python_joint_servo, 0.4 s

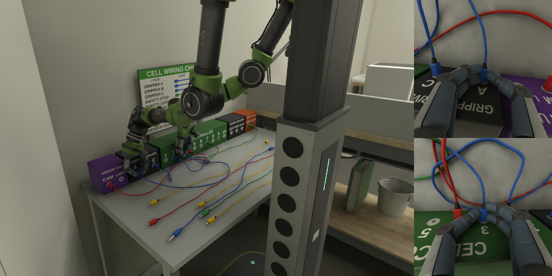R joints -39 20 51 -30 -88 -52, 462 31 849, 4 11 -99, -14 98 10, 6, tips 0 -11 143, 12 12 146, -12 12 146. L joints 2 3 74 -35 -76 -83, 465 280 850, 4 -10 -99, 1 99 -10, 7, tips 0 14 144, 12 -11 146, -12 -10 146. Torso joints 826. Base. Camera -430 777 1397, 65 -66 -38, -72 -70 -2
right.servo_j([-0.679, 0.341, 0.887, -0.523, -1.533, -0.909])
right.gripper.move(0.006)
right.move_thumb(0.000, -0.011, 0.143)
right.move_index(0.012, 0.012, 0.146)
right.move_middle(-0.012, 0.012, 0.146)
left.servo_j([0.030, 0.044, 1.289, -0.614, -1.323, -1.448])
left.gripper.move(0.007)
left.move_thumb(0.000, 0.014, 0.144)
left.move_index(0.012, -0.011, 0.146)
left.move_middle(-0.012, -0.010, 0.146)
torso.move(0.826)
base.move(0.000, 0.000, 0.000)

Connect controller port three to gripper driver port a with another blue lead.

right.servo_j([-0.671, 0.352, 0.875, -0.529, -1.522, -0.904])
right.gripper.move(0.000)
right.move_thumb(0.000, 0.005, 0.135)
right.move_index(0.012, -0.002, 0.140)
right.move_middle(-0.012, -0.004, 0.139)
left.servo_j([0.033, 0.035, 1.303, -0.613, -1.324, -1.453])
left.gripper.move(0.006)
left.move_thumb(0.000, 0.015, 0.144)
left.move_middle(-0.012, -0.011, 0.146)
base.move(0.001, 0.000, -0.001)
